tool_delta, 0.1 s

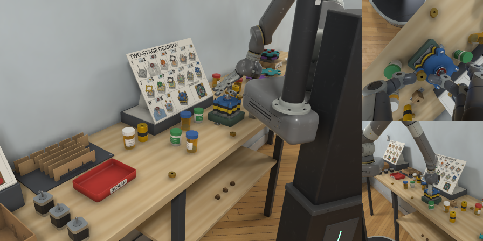R 267 538 1359, -23 97 -1, -97 -23 -6, 25, tips 0 -26 157, 30 108 169, 0 23 160, -30 108 170. Base. Camera 647, 1 44 90, 100 -1 0

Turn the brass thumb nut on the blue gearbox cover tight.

R500500500499513447500t500500500i500514490m500500500r500516488
